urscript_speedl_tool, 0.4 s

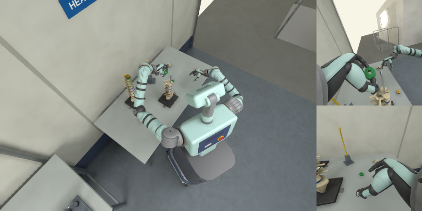R 263 1177 891, -66 70 -28, -41 -3 91, 41, tips 13 3 105, 13 75 105, 6 37 62. L 26 949 769, 58 81 -8, -40 19 -90, 21, tips 14 -16 91, 14 -61 91, 5 -38 52. Base. Camera 2056, -3 89 46, 100 4 0

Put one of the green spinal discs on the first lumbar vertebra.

speedl(in_tool([-0.001, 0.000, -0.001, 0.00, 0.00, 0.00]), a=5) # right
rq_move(126) # right
set_thumb([0.000, 0.000, 0.000]) # right
set_index([0.000, 0.000, 0.000]) # right
set_middle([0.000, 0.000, 0.000]) # right
speedl(in_tool([0.056, -0.024, 0.046, -0.52, 0.01, 0.07]), a=5) # left
rq_move(238) # left
set_thumb([0.001, 0.005, 0.001]) # left
set_index([0.000, -0.005, 0.003]) # left
set_middle([0.000, 0.000, 0.003]) # left
set_base([0.000, 0.000, 0.000])
